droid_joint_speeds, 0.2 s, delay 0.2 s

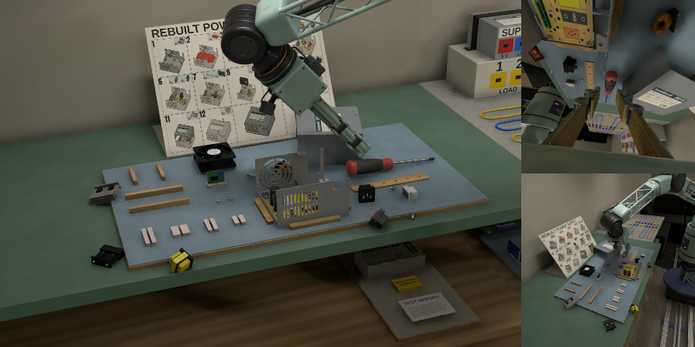R joints -35 65 50 -19 101 -28, 795 405 95, -28 -59 -75, 91 -42 -1, 42. Torso joints 66. Base. Camera -223 1558 816, 67 -59 -46, -67 -74 -3

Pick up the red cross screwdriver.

[0.00, 0.00, -0.01, 0.00, 0.00, 0.00, 0.76, 0.000, 0.000, 0.000, 0.00]
